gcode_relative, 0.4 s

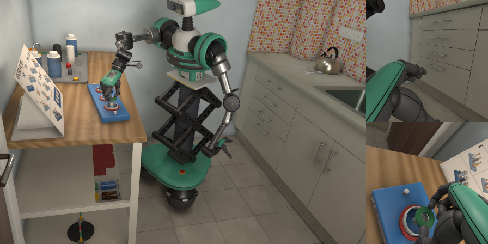R 620 128 913, 1 0 -100, 92 40 1, 20, tips 17 22 107, 17 70 108, 6 45 64, -10 41 58, -21 41 52. L -112 350 508, -77 32 -55, 60 63 -48, 96, tips 15 12 123, 21 -106 124, 4 -106 125, -13 -107 122, -28 -104 102. Base. Camera 1293 1297 1532, -62 -63 -47, -75 66 12

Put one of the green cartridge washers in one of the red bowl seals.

T1 G91 G1 X4.2 Y-0.9 Z-11.2 A1.8 B0.6 C0.1 S4.6
